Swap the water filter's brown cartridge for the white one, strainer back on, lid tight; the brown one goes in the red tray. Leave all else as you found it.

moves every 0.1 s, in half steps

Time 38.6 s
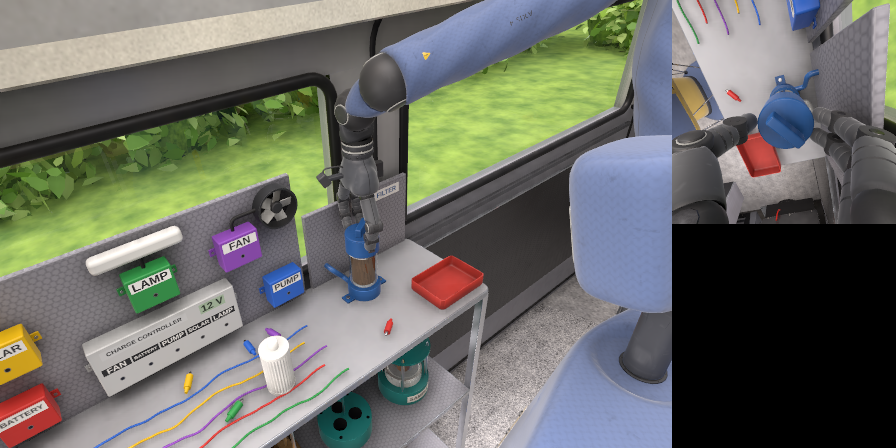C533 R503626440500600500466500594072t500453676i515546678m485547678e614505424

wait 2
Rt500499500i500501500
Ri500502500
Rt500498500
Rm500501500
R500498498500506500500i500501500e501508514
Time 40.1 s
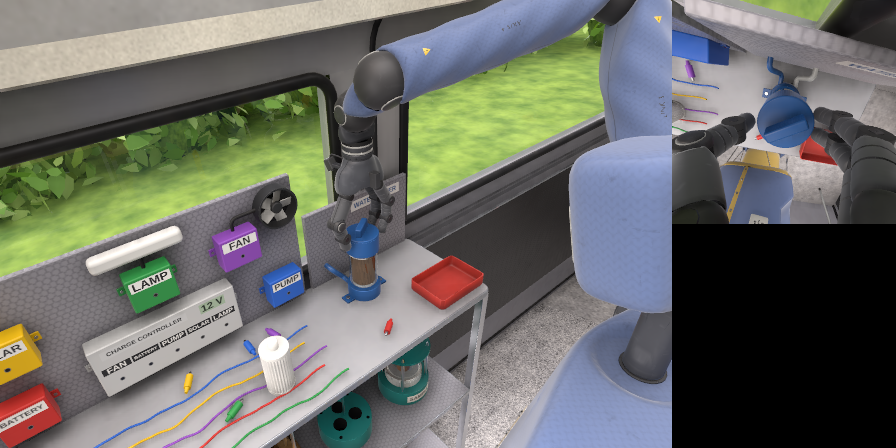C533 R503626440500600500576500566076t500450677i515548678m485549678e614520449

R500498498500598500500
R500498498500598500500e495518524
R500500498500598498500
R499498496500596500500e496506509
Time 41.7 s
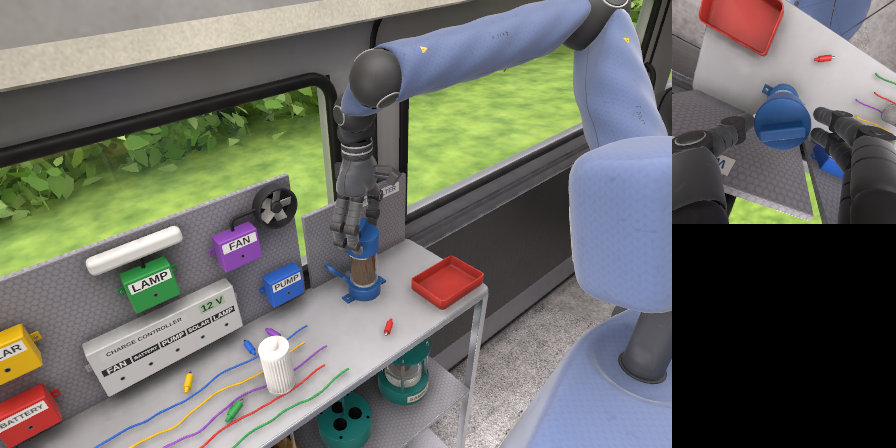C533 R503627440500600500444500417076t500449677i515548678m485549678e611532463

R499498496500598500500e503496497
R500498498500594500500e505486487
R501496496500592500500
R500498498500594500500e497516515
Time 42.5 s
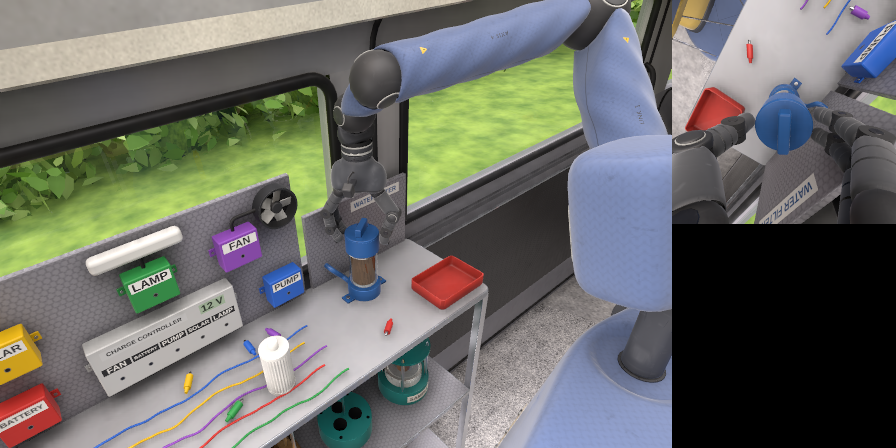C533 R503627440500600500409500541076t500449677i515548678m485549678e611531463

R500498498500532500500
hold
hold
Rt500501500i500499500m500499500
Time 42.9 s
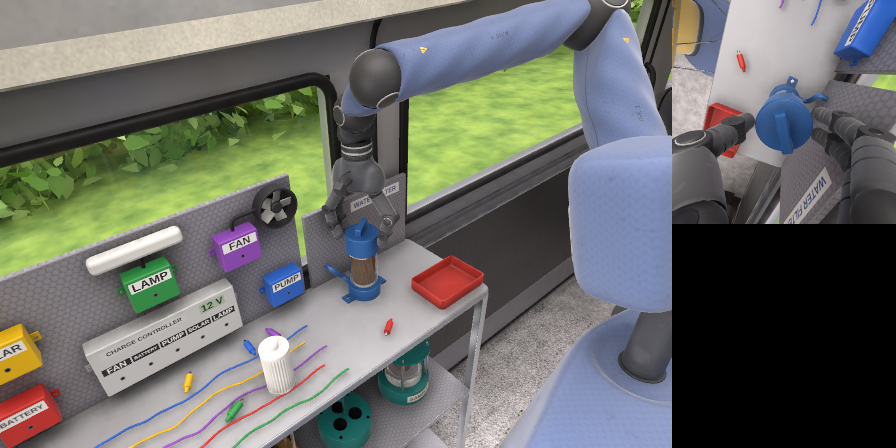C533 R503627441500600500415500553076t500449677i515548678m485549678e611532463

Rt500505496i500495495m500495496
hold
Rt500506493i500495492m500494492
Rt500500501i500497495m500500501
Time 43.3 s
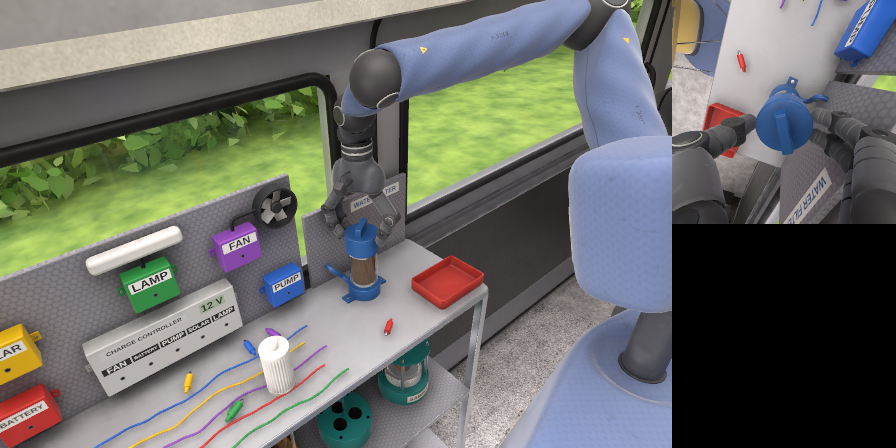C533 R503627440500600500415500553068t500453672i515543673m485544674e611532463

Rt500511500i500493501m500493501
Rt500522497i500486501m500485500
Rt500530493i500480499m500478496
Rt500528492
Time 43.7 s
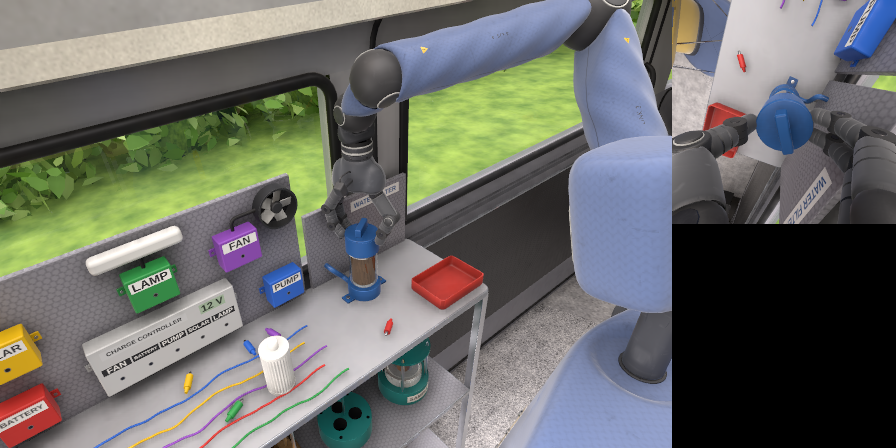C533 R503627440500600500415500553064t500456674i515542674m485543675e611532463

R499498496500474500500i500481496m500479495
R499498496500436500500e502488489
R499496496500410500500
R499496496502402500500e502482481
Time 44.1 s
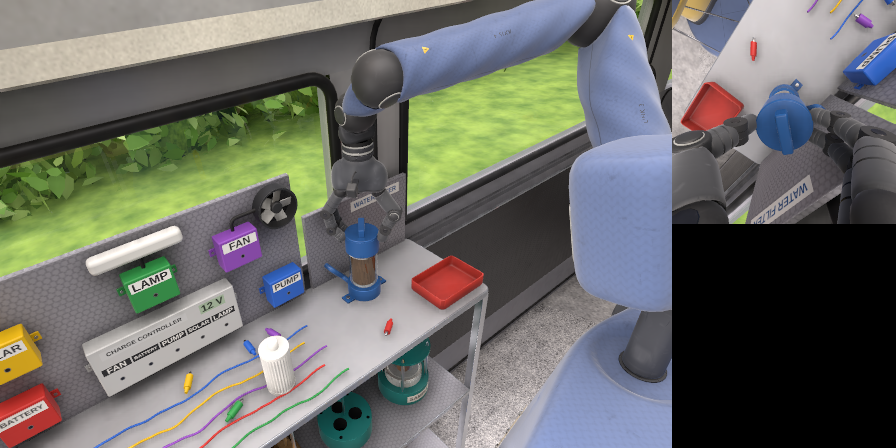C533 R503627440499600500401499517064t500456674i515541674m485543675e612530461

R497496497500400500500
R497494497500400500500e501482479
R497494497500400500500
R497494497502400500500e501482477
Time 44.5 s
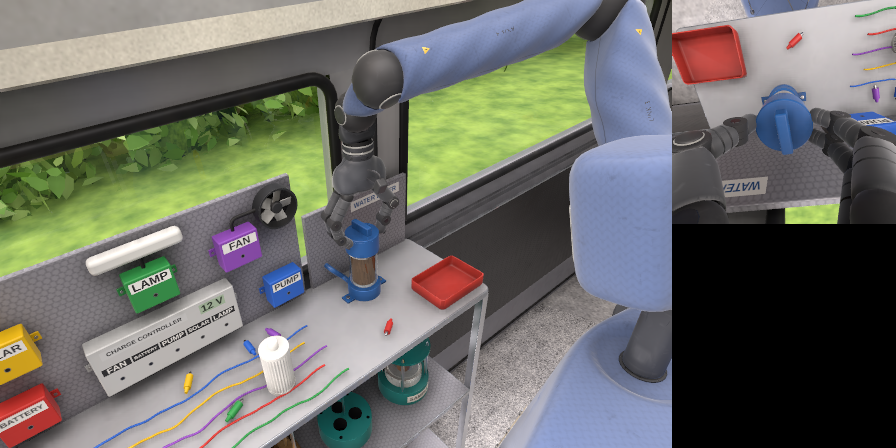C533 R503627441500600500415499447064t500455674i515541674m485542675e613526457

R497494497502400500500
R497492495500400500500e503480477
R497492495500400500500e505480476
R497492495500402500500e504480474
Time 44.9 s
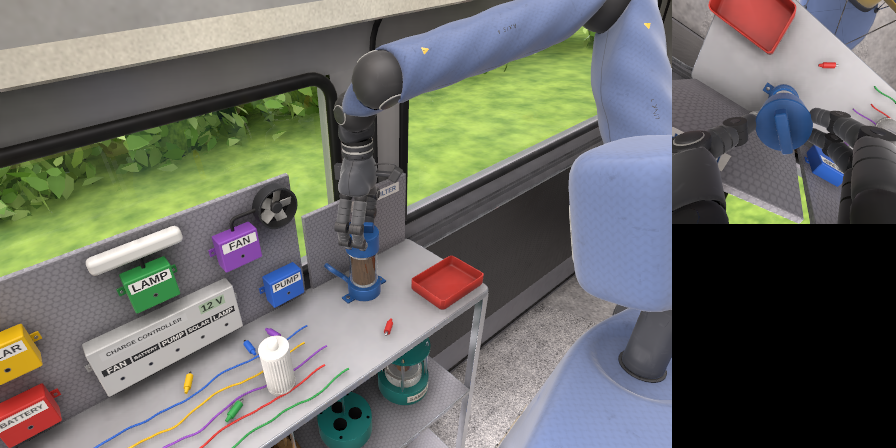C533 R503627441500600500472500404064t500455674i515541674m485542675e613523453

R497492495500402502500e505482476
R496492493500400502500e505482476
R496490493500400500500e502482475
R496490493500412500500e503484477
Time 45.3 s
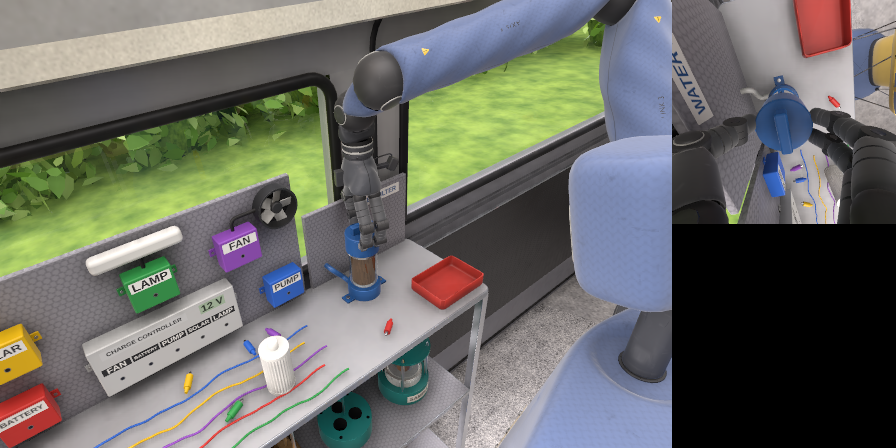C533 R503626441500600500542500409064t500455674i515541674m485542675e614518447

R496490493500448502500
hold
R500500500500498500500
hold
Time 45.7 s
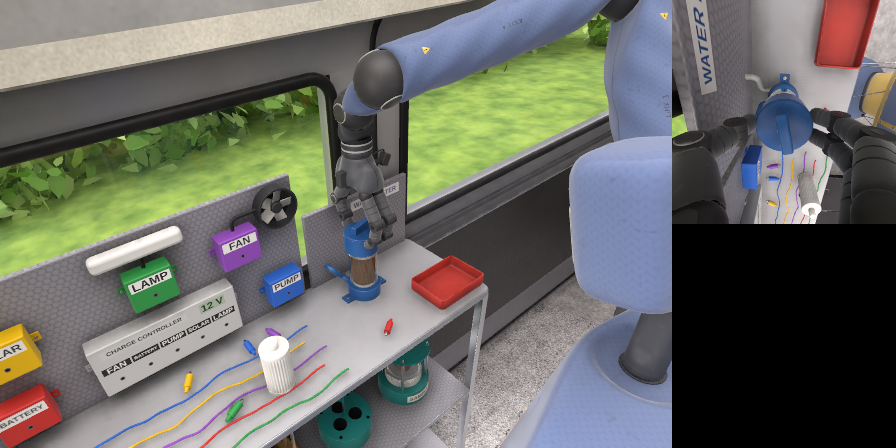C533 R502626440500600500562500422064t500456674i515541674m485542675e614517445

hold
R501474496500514500500e503508512
R503454497500528500500e506512519
R515450505500536500500e518510514
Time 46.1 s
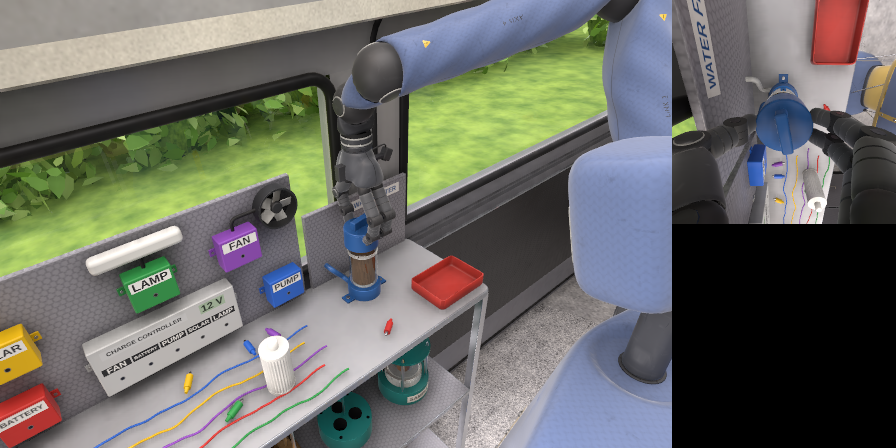C533 R503621440500600500554500416064t500456674i515541674m485542675e615518447

R529460510500538500500
R542476515500538500500
R552490521502538500500
R557500524502538498500
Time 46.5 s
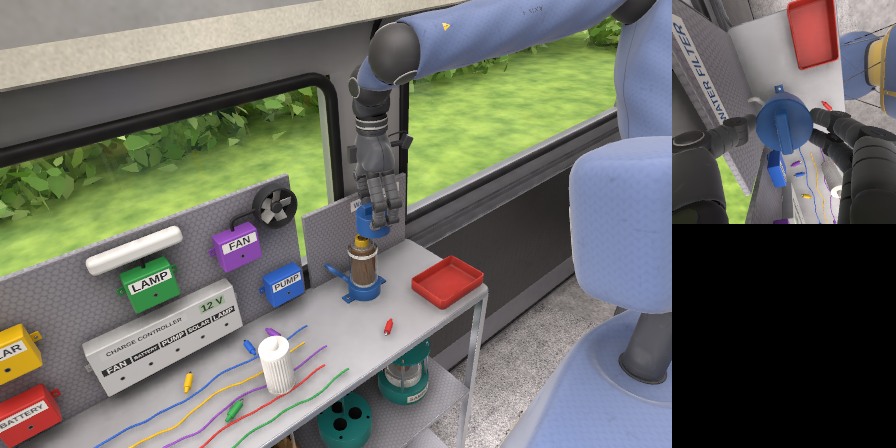C533 R511616444499600500529500404064t500456674i515541674m485542675e624520449

R554504522500538498500e551504501
R549514524500538498500e548506501
R542524523502538500500e539516516
R534538525502538500500e530528530
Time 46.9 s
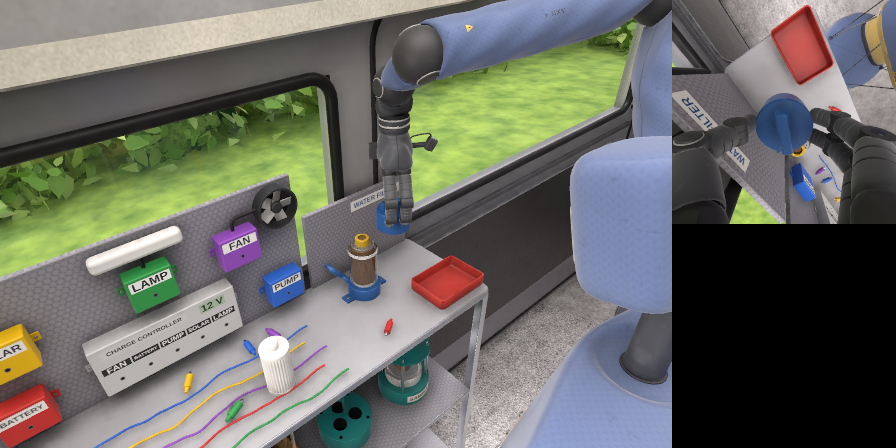C533 R522619450499600500501500400064t500456674i515541674m485542675e634522451

R528544524500538498500e523532536
R526548523500538498500e518534535
R524548523500538500500e518532535
R523548521502538500500e518534535
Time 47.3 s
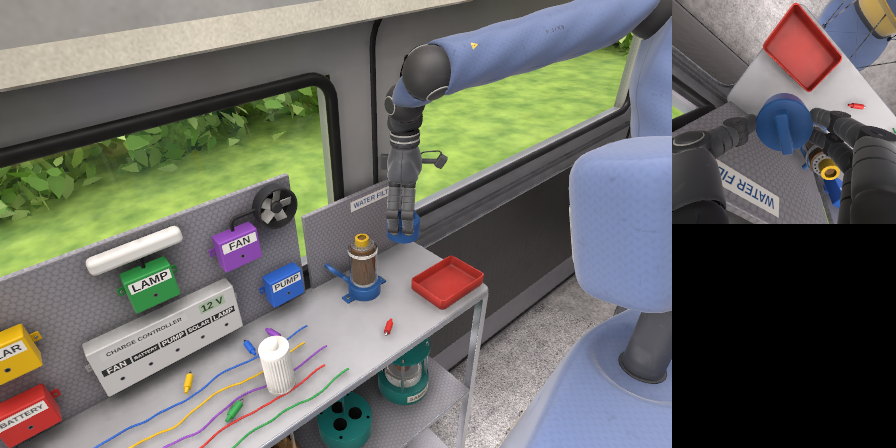C533 R528630456500600500473500404064t500456674i515541674m485542675e639529458

R521550518502538500500e516534533
R516554515500538500500e512536532
R513554511500538500500
R508558506500536500500
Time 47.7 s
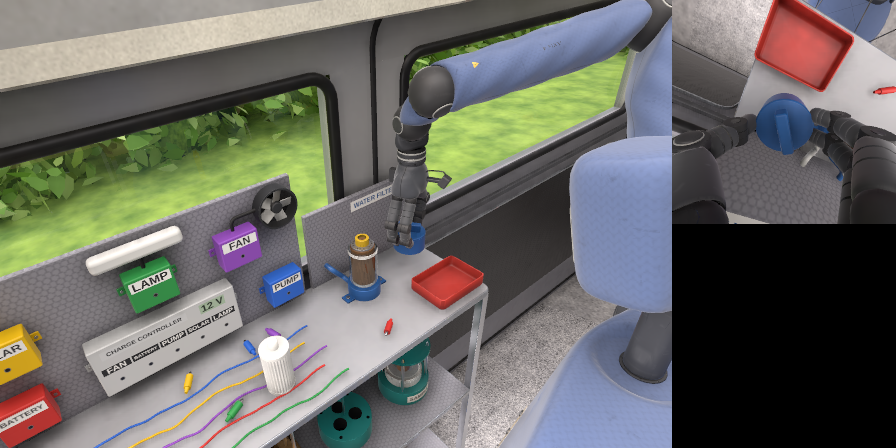C533 R531642460500600500447500415064t500456674i515541674m485542675e640536465

R504558501500536500500
R502556498502536500500
R500548498502534500500
R499536496500526500500e497534530
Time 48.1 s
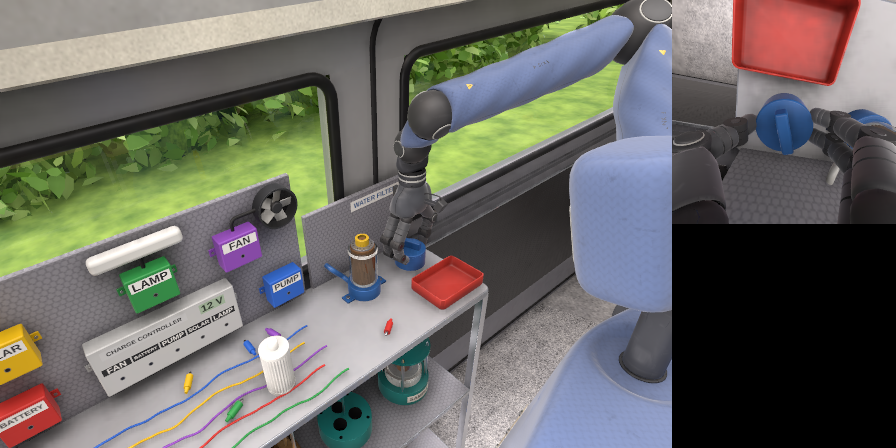C533 R532654460500600500426500432064t500456674i515541674m485542675e638542471

R501526496500518500500
R502512498
hold
R500502498500500500500
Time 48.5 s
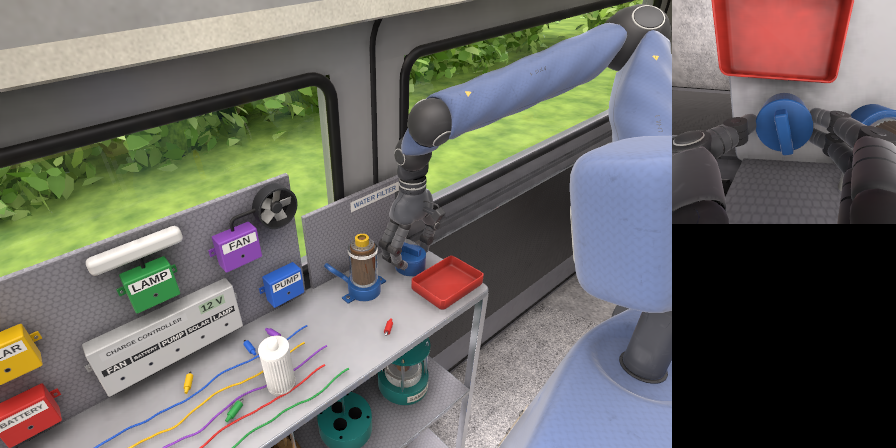C533 R532657460500600500421500439063t500456674i515541673m485542675e638545474

hold
Rt500521495i500487498m500485497
Rt500507499i500495500m500495500
Rt500499501i500500501m500500501
Rt500498503i500502504m500502503
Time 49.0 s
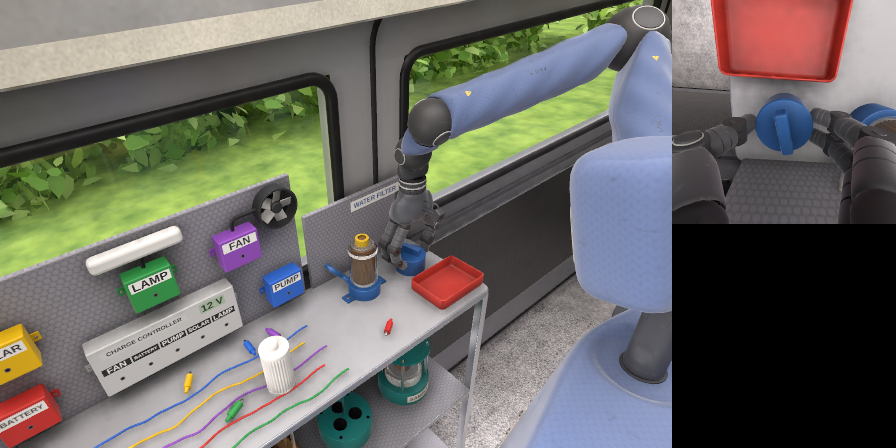C533 R532657460500600500421500439067t500453674i515543674m485544675e638546474

Rt500497503i500503504m500503503
R500500498t500497502i500503503m500503502
Ri500503501
Rt500498500i500503500m500502500
Ri500503500m500503500
Ri500503500
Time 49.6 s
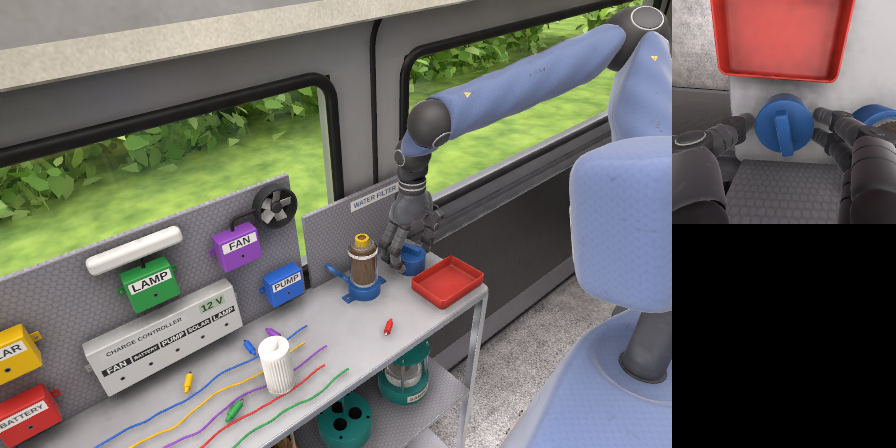C533 R532658460500600500421500439077t500449677i515549678m485549678e638546474

Rt500499500
hold
R499494496
R499478496
R500458498
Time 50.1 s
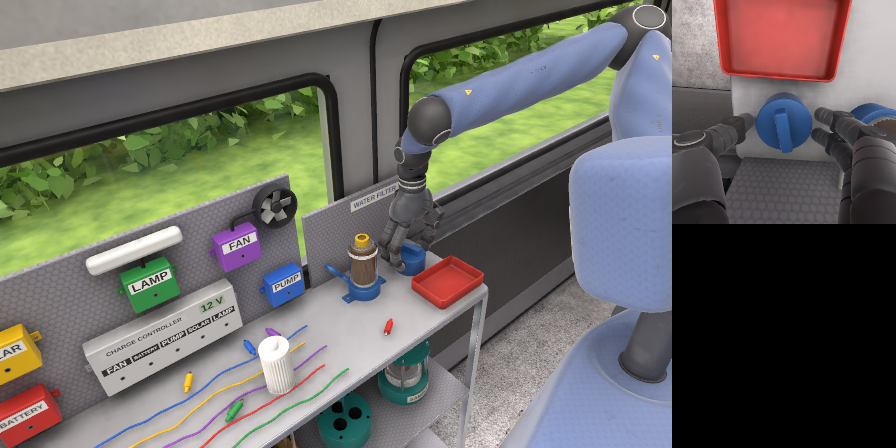C533 R532655460500600500421500439078t500449677i515549678m485549678e638545473

R500430498e515474476
R500416498e516466470
R499440496
R499478496
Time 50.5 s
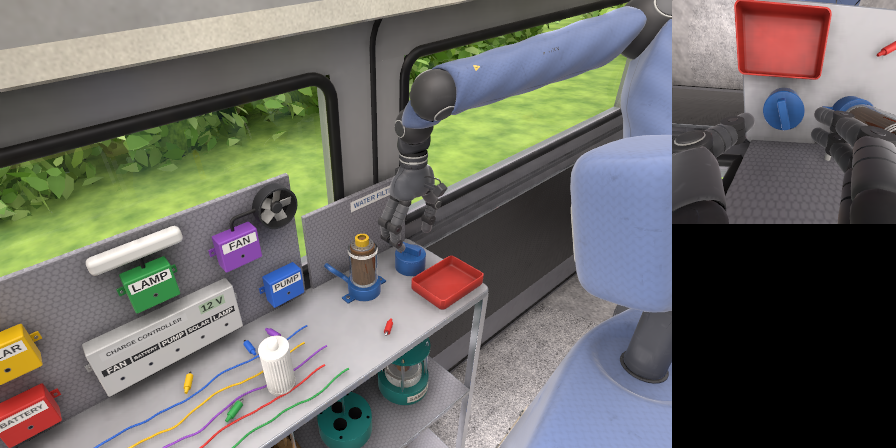C533 R532642460500600500421500439078t500449677i515549678m485549678e641539468

hold
hold
R499472496t500504498i500496498m500496498
R499446496t500510490i500488486m500488486
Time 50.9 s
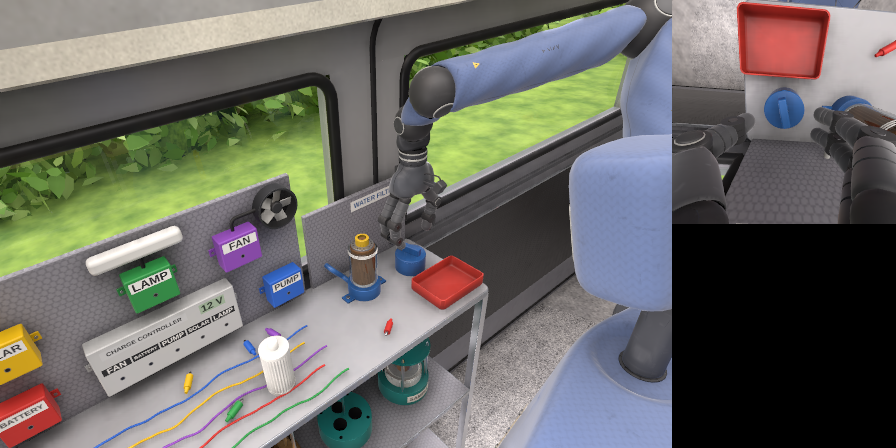C533 R532639460500600500421500439072t500452675i515546676m485546676e641539467

R499424496t500512485i500487483m500487483e509472469
R497416495t500512485i500488486m500488486e505462460
R482416486t500509491i500491494m500491494e491444443
R466428475i500496498m500496498e474442440
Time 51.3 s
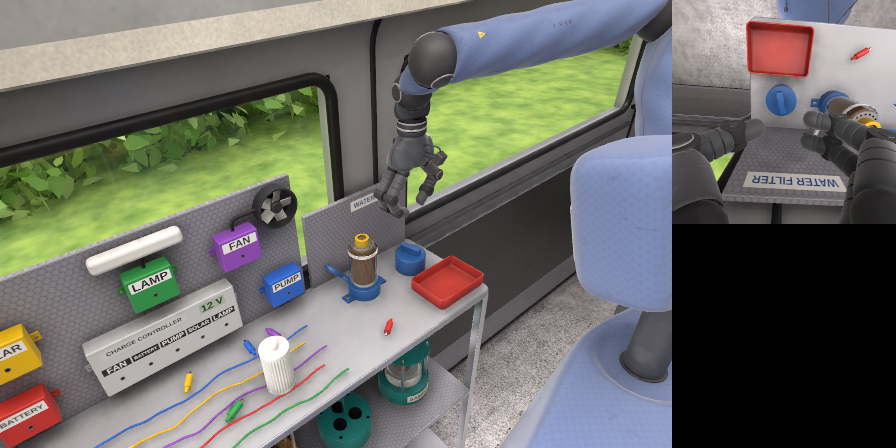C533 R530622458500600500421500438041t500467659i515531660m485531660e642530458

R446452463t500503499i500496500m500496500e454458461
R432476456t500500504i500498500m500498500e439476483
R427492451t500501503i500493498m500493498e433486495
R427498449t500500499i500499500m500499500e434490497
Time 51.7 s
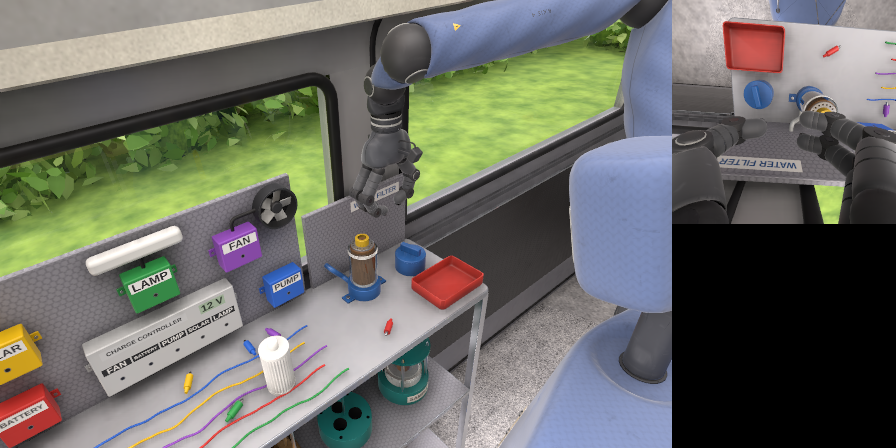C533 R516618449501600500421501439035t500468661i515526659m485526659e629522452

R429500449t500503497e434494499
R433504450t500502498e436498500
R451522464e453510511
R472540478m500501500e470520523
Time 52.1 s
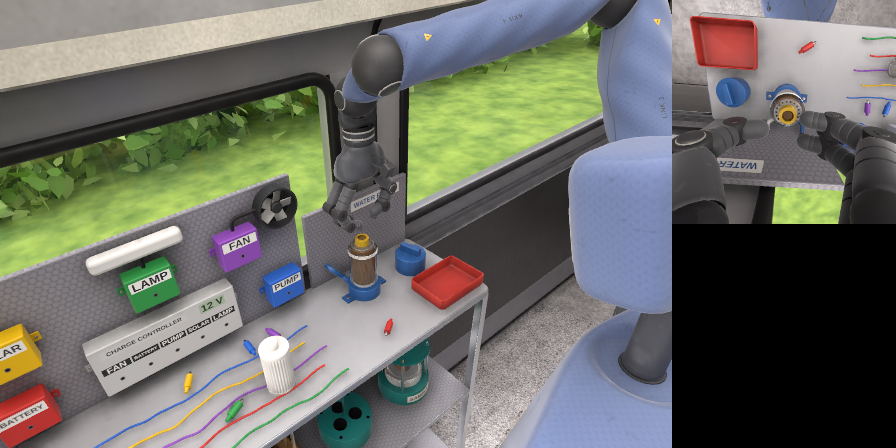C533 R503621441501600500421501439034t500470659i515527660m485527660e615521451

R490550490e487526532
R497548497e493524530
R500538498
R502526498
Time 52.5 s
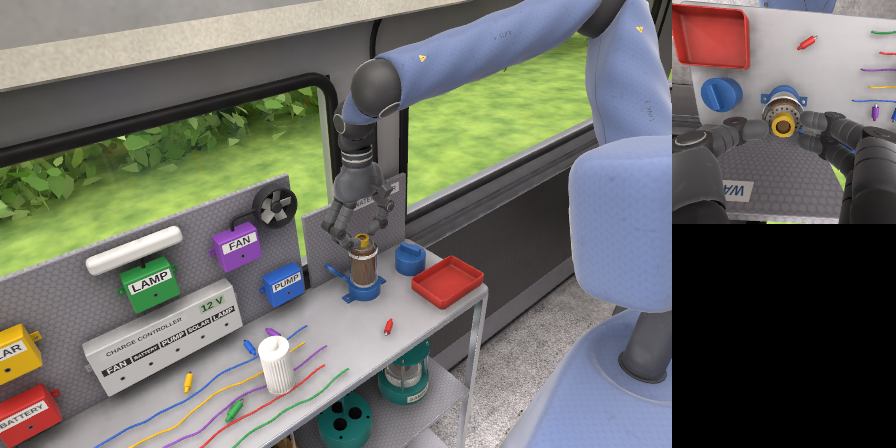C533 R503631440500600500421500438035t500470659i515527660m485528660e612525456

R500518498
R500514498
R500510498
hold
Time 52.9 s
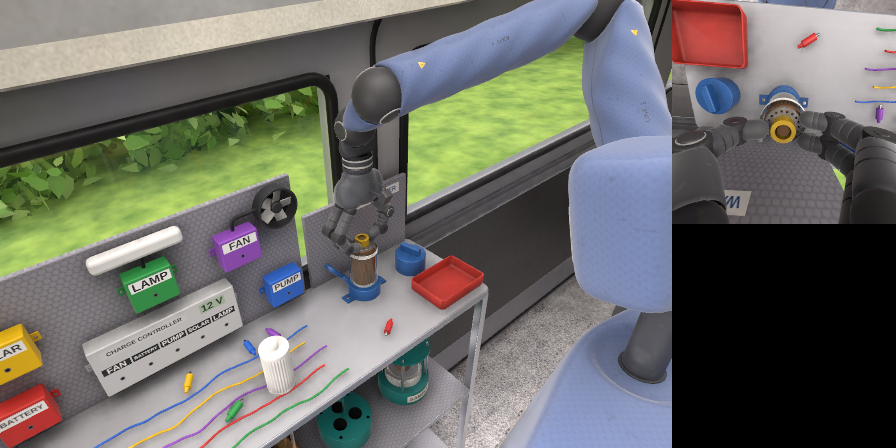C533 R503634441500600500421500439034t500470659i515527660m485528660e612527458

R501500496
hold
Ri500501501
R500500498m500501501
Ri500502501
R500498500
R500496500
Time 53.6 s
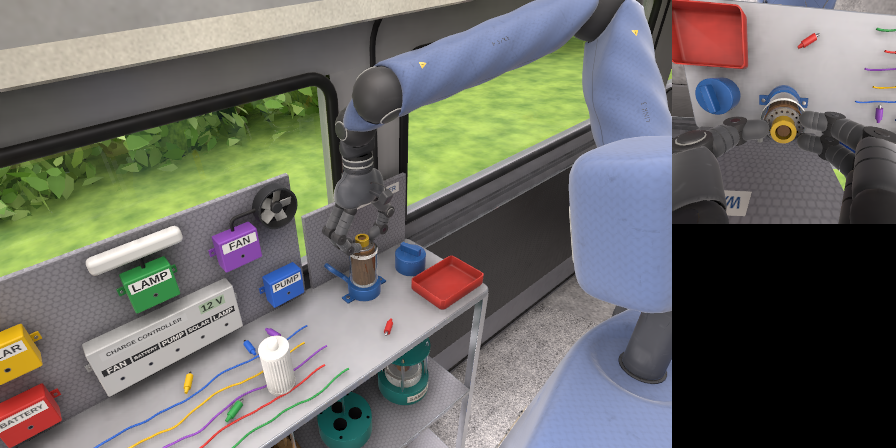C533 R503634441500600500421500439035t500471658i515528660m485528660e612527458

R500496500m500501501
R500496498
hold
Ri500499500
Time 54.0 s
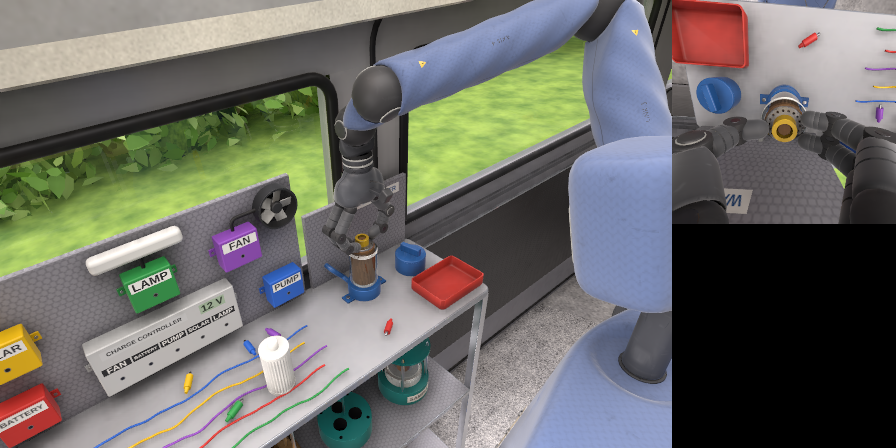C533 R503633441500600500421500438036t500470659i515529660m485529661e612527458

Rt500504500i500495500m500495500
Rt500505500
Ri500495500m500494500
Rt500503500i500494499m500494499
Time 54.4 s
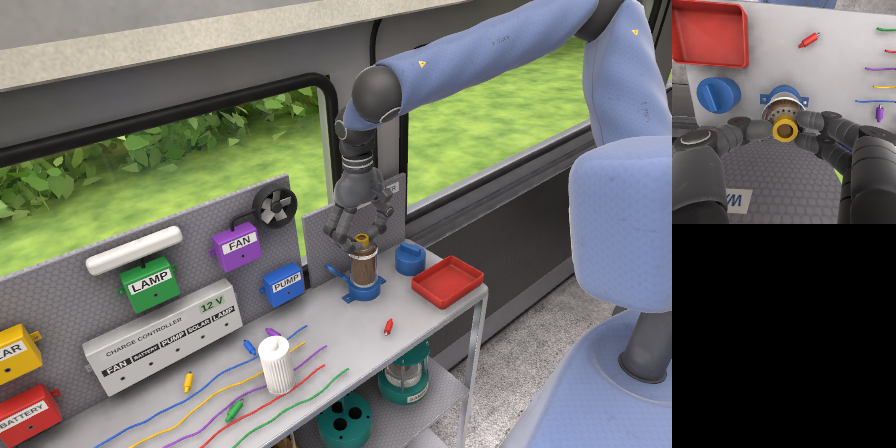C533 R503633441500600500421500438026t500475659i515523660m485523661e612527458

Rt500502500i500495500m500494500
Rt500503500i500495500m500495500
Rt500499500i500499500m500499500
Rt500502498i500498498m500498498
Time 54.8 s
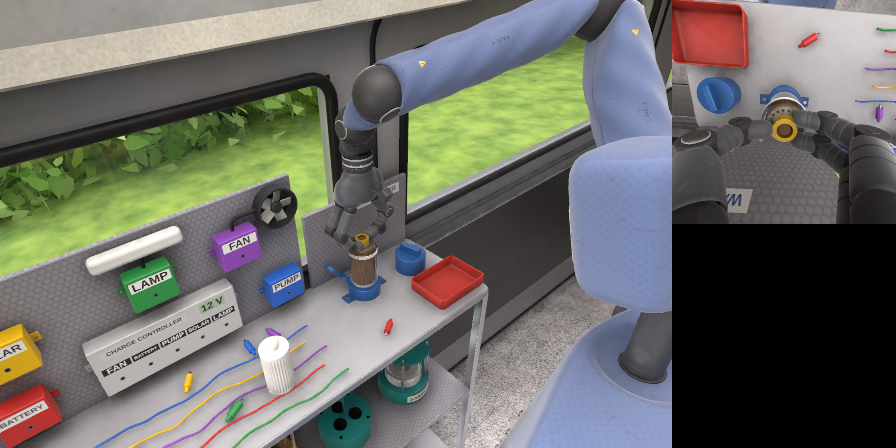C533 R503633441500600500421500438022t500475659i515520661m485520661e612527458

Rt500506496i500495497m500495497
Rt500509495i500493496m500493496
Ri500494497
Rt500509497i500492497m500492497
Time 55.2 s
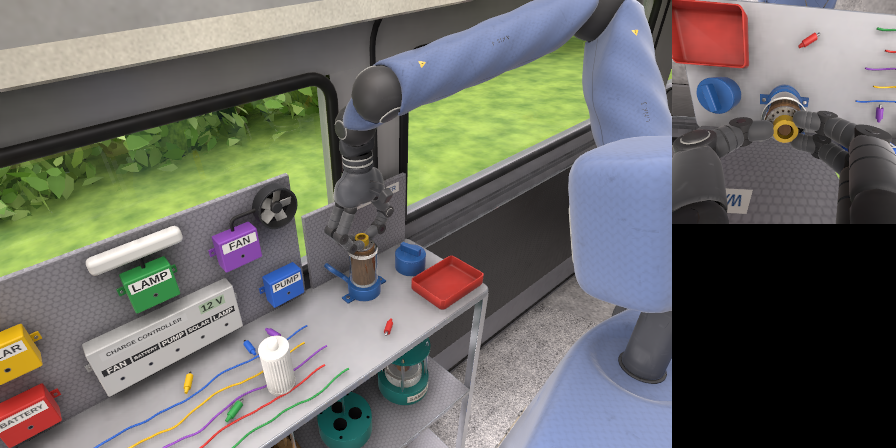C533 R503633441500600500421500438019t500477657i515519659m485519660e612527458

hold
hold
Rt500508497
hold
R499490496
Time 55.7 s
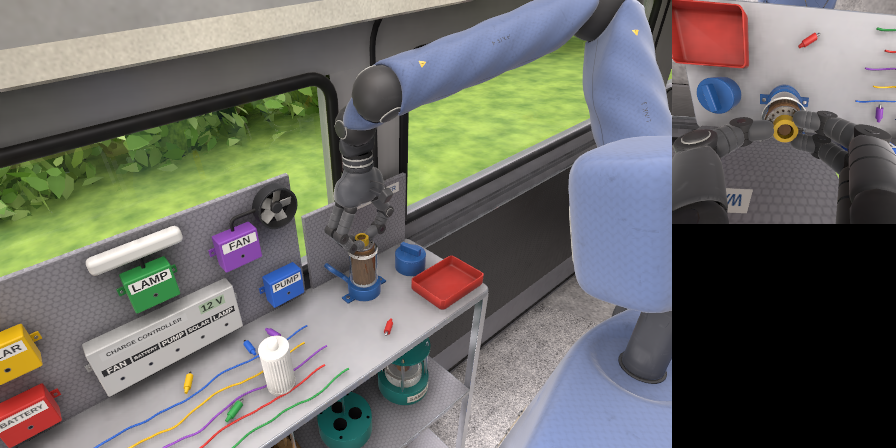C533 R503633441500600500421500438019t500477657i515519660m485519660e612527458

R499482496
R500476498
R499472494
R495468479e500484482
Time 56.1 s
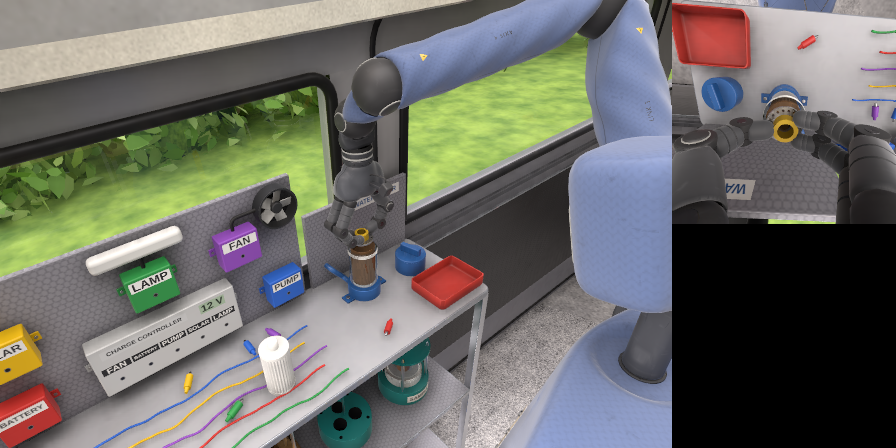C533 R503629441500600500421500439019t500477657i515519660m485519660e613526456

R492466455e495480477
R485476425e481484480
R480492404e468490485
R478510396e459496491
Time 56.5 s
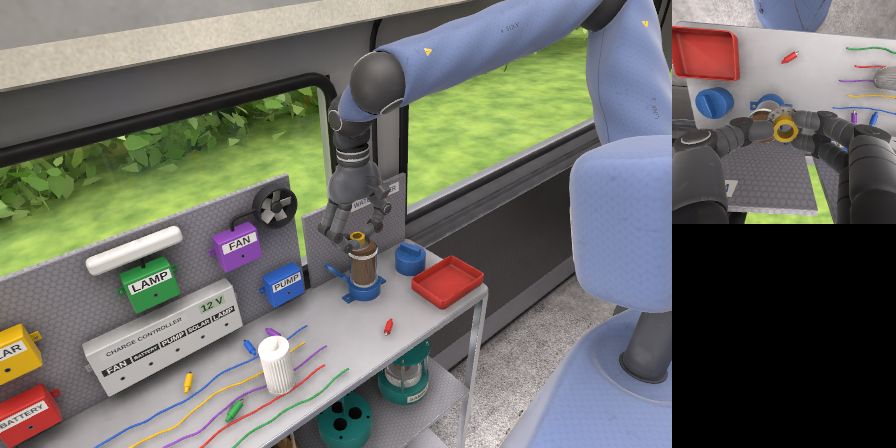C533 R500625427500600500421500439019t500477657i515519660m485519660e609521451

R481524400e456504498
R487554427e455520517
R492582457m500491496e454534533
R496602481e457544545
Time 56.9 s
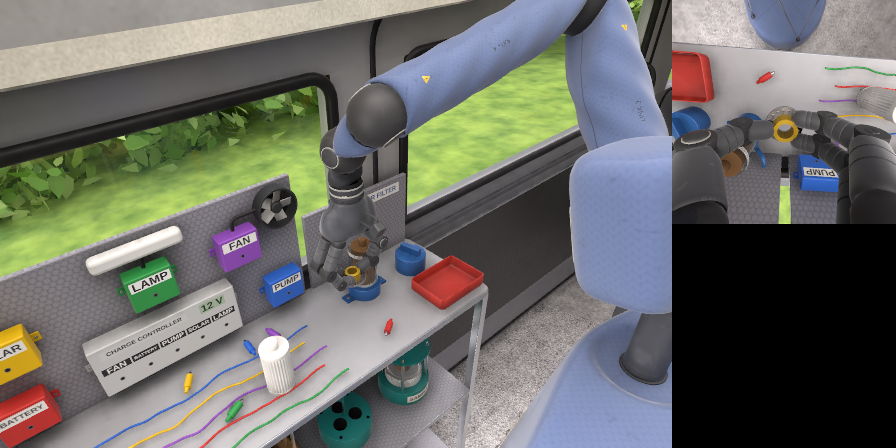C533 R497636412500600501421501438019t500477657i515519660m485519660e598524452

R498606492e459548546
R502600498
R502592498
R502572498
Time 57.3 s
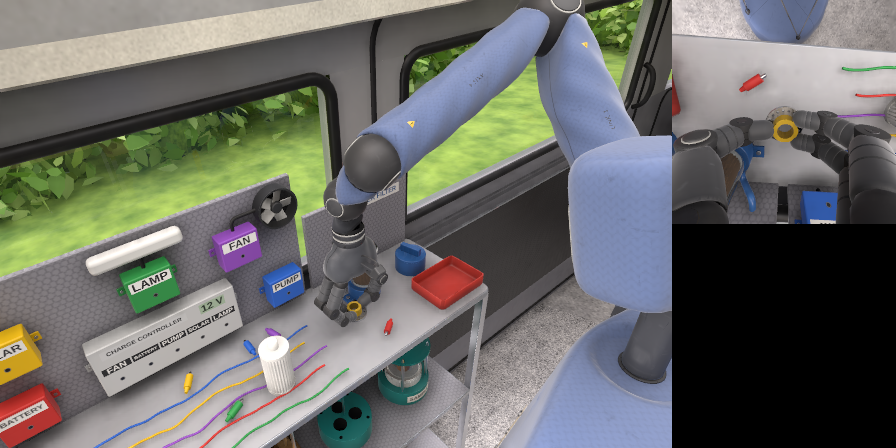C533 R497657411500600500421500439019t500477657i515519660m485519660e589533461

R502550498e479524517
R500532498
R499522496
R500510498
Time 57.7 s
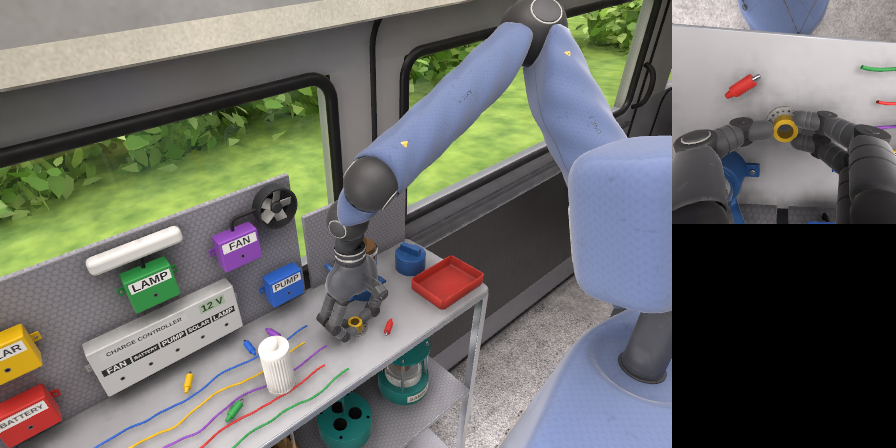C533 R497666411500600500421500439019t500477658i515519660m485519660e585537463

hold
hold
R500502498502500500500
Rt500508498i500491496m500491495
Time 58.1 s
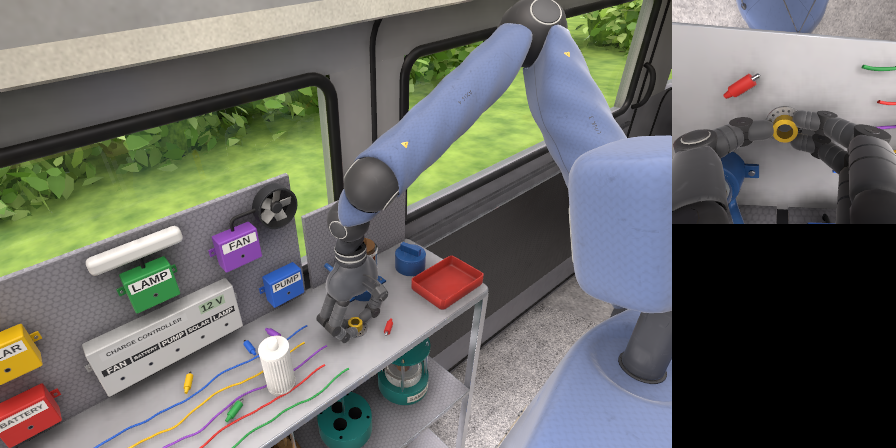C533 R497666411500600500421499439019t500477658i515519660m485519660e585537463

Rt500506498i500493497m500493496
R502500498t500502499i500498499m500498499
R502498498t500500499i500501500m500501500
Rt500498500i500502500m500502500
R500496498t500497500i500504500m500503500
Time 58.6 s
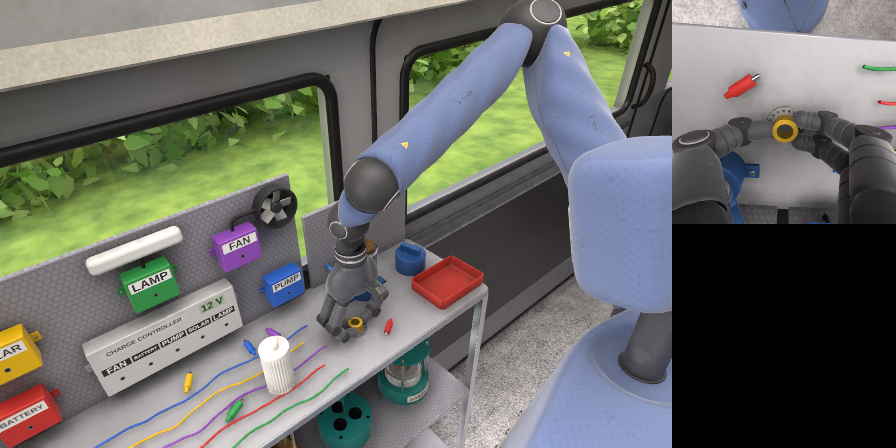C533 R497666411500600500421500439022t500475658i515520660m485520660e585537463

R500494498t500496500i500505500m500505500
R500490498t500490501i500511500m500511500
R499480496t500494501i500509500
R499472496
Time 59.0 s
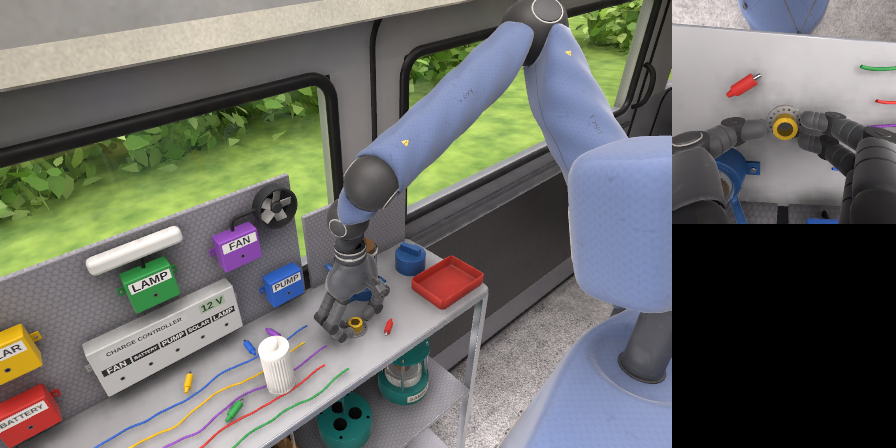C533 R497664411500600500421500439040t500467659i515530660m485529660e586536463

R500478498i500502500
R500490498
R500498498
hold
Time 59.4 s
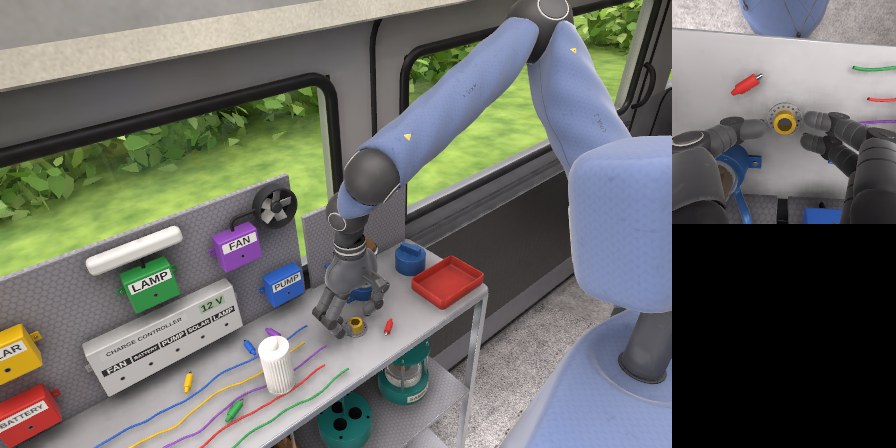C533 R497662411500600500421500439042t500467659i515532660m485532660e587535462

R500494498t500506500i500496500m500496500
R500474498i500490500m500490500
R500450498t500505500i500495500m500495500e525478486
R501424496t500503500i500495500m500495500e535466475
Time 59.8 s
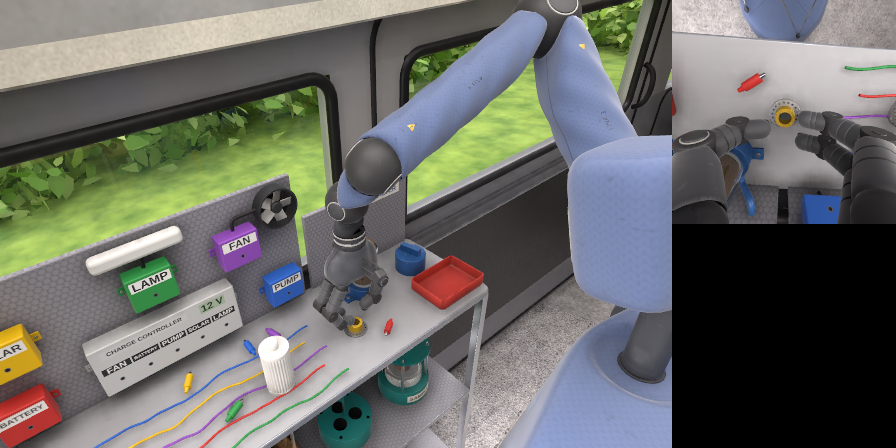C533 R497655411500600500421500439029t500473659i515525660m485525660e590533460

R499406496i500497500m500497500e542460468
R500396498t500502500i500497500m500497500e543460465
R498394502t500503500i500498500e543462465
R503402522t500501498i500498499m500498499e545468471
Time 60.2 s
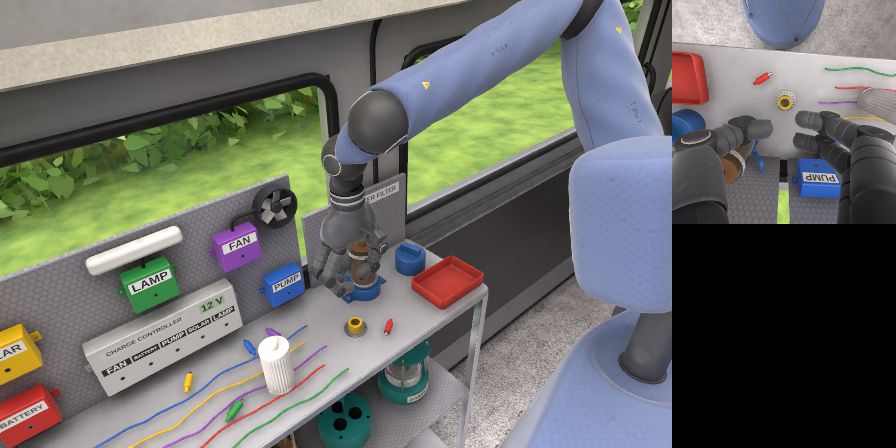C533 R497633412499600500421500438024t500476659i515522660m485522660e599524453

R508416545t500502500i500499500m500499500e548476479
R515448573t500501499i500498499m500498499e548490493
R519478590t500501500i500500501m500500501e541502509
R520494594e534508515
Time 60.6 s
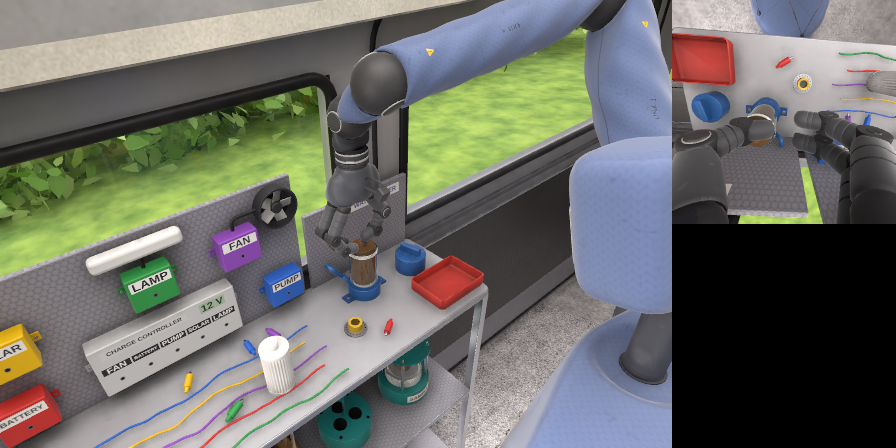C533 R500624428500600500421499439021t500477658i515521660m485521660e609522451

R517500582t500500501e528508514
R511508559e517510512
R506514536502500500500e507510513
R504516516
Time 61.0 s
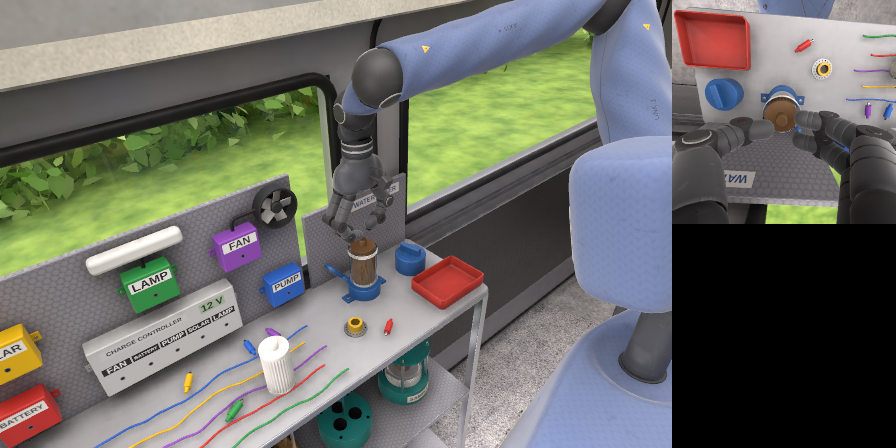C533 R503626440500600499421499439022t500477659i515521661m485521661e613524454

R501512504
R500508500
R500504498
hold
